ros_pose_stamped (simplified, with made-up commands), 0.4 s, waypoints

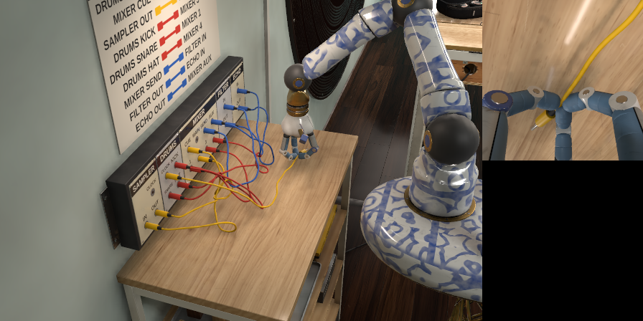R 456 -158 34, 0 1 -100, 100 -4 0, 1, tips 0 -12 133, 7 4 132, -4 4 133. Base. Camera 90 1079 896, 33 -76 -56, -93 -37 -5
pose: {position: {x: 0.4562, y: -0.1579, z: 0.0343}, orientation: {x: -0.722, y: -0.692, z: -0.003, w: 0.003}}
gripper: {position: 0.0014}
thumb: {thumb_x: 0.0000, thumb_y: -0.0117, thumb_z: 0.1330}
index: {index_x: 0.0074, index_y: 0.0044, index_z: 0.1322}
middle: {middle_x: -0.0043, middle_y: 0.0038, middle_z: 0.1331}
base: {forward: 0.0000, left: 0.0000, turn_left: 0.000}

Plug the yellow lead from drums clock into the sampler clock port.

pose: {position: {x: 0.4553, y: -0.1567, z: 0.0389}, orientation: {x: -0.722, y: -0.692, z: -0.003, w: 0.002}}
gripper: {position: 0.0000}
thumb: {thumb_x: 0.0000, thumb_y: -0.0079, thumb_z: 0.1305}
index: {index_x: 0.0034, index_y: 0.0018, index_z: 0.1295}
middle: {middle_x: 0.0006, middle_y: -0.0003, middle_z: 0.1293}
base: {forward: 0.0002, left: 0.0000, turn_left: 0.000}
